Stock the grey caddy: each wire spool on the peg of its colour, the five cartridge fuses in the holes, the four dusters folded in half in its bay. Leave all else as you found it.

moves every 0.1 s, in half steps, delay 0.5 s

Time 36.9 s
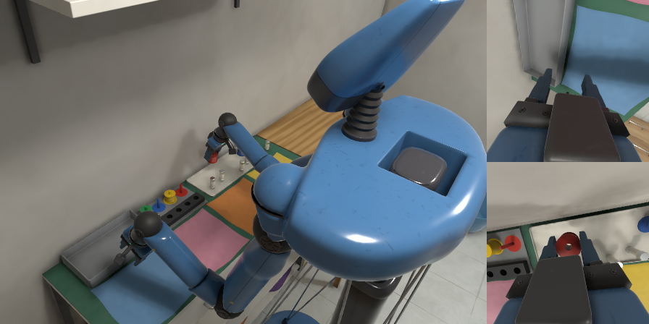C536 R481750595471593523562500578044e553719528 L428744451465589528570545444060e508740410

R457500450
R463500453
R468502456
R471506461
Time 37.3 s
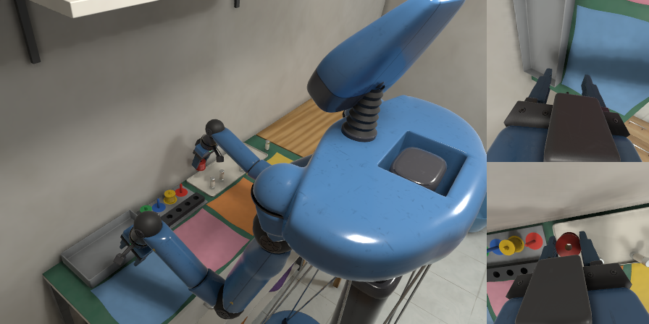C536 R468750579471593523562500578044e547719520 L428744451465589528570545444060e508740410

R472510466
R477512471
R485510478
R492506490
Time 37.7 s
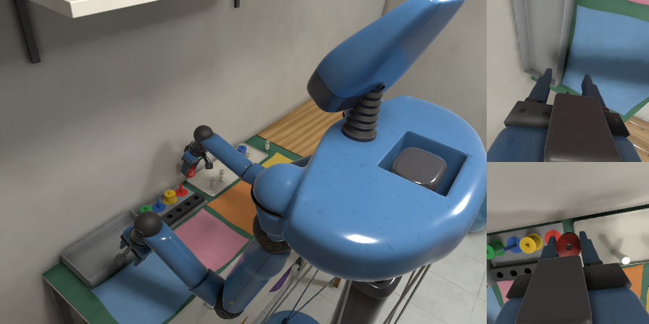C536 R459751568471593523562500578044e542717516 L428744451465589528570545444060e508740410

hold
hold
hold
R501502498
